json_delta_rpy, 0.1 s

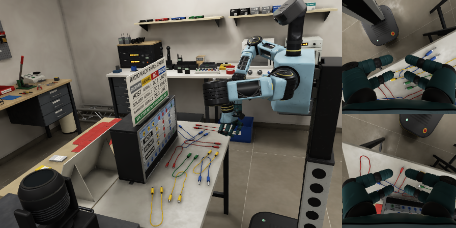R 344 -128 984, 9 4 -99, -41 91 0, 20, tips 19 -18 109, 19 18 109, -19 18 109, -19 -18 109. L 285 149 989, -18 8 -98, 40 92 0, 20, tips 19 18 109, 19 -18 109, -19 -18 109, -19 18 109. Base. Camera 0 1273 1607, 45 -81 -38, -89 -45 -8

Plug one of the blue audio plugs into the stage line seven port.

{"right": {"grip": 0.17}, "base": {"forward": 24.2, "left": 5.3, "turn_left": 0.6}}
